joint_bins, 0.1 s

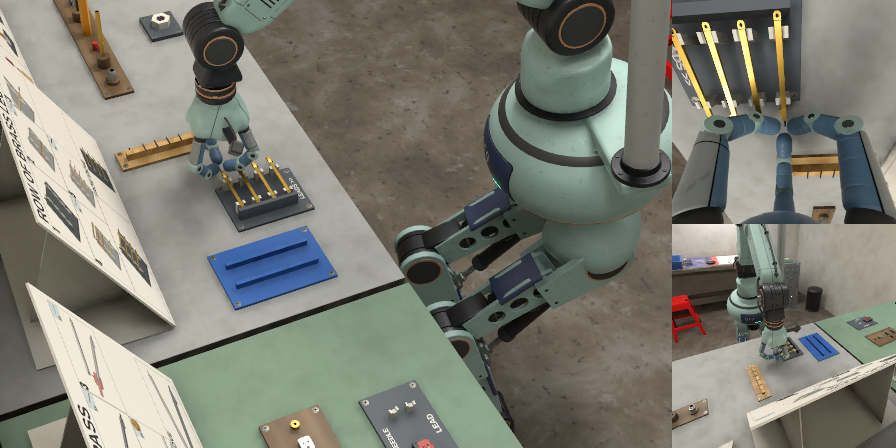R joints -8 31 90 -3 48 28, 517 78 820, 0 -1 -100, 95 -31 0, 9, tips 0 -13 133, 11 6 132, -11 7 132. Torso joints 174. Camera 615 1378 2005, -15 -69 -71, -98 18 4

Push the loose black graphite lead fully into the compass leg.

129 128 127 132 129 124 20 128 128 128 128 128 128 128 128 128 128
